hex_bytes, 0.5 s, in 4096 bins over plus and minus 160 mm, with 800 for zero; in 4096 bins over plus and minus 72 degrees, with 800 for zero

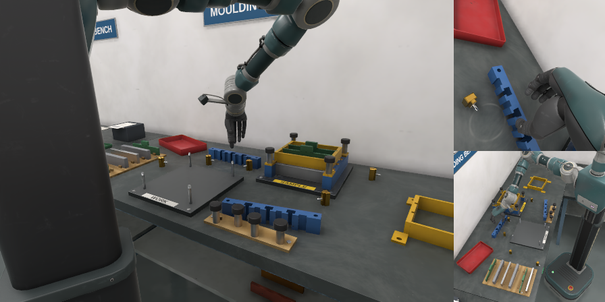R 9 269 950, 0 100 2, 0 -2 100, 44, tips 15 17 124, 21 76 125, 4 76 126, -13 76 122, -28 79 109. Base. Camera 347, -1 30 95, 100 3 0

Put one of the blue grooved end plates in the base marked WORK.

7D37FC7F980180857C8AE800800800800800800800800800800800800800800800800800800
